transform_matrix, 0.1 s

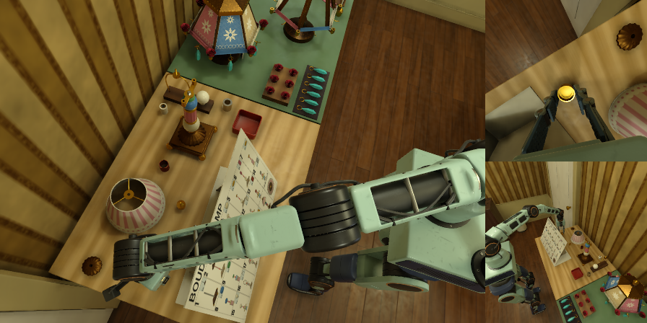R 608 338 39, -1 -1 -100, 97 -26 0, 38. Base. Camera 457 373 929, 3 -43 -90, -95 -30 11
matrix: 0.260 0.966 -0.006 0.608 0.966 -0.260 -0.010 0.338 -0.011 -0.003 -1.000 0.039; gripper: 0.038
base: 0.000 0.000 0.000

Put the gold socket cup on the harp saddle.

matrix: 0.259 0.966 -0.004 0.609 0.966 -0.260 -0.009 0.338 -0.010 -0.002 -1.000 0.043; gripper: 0.032
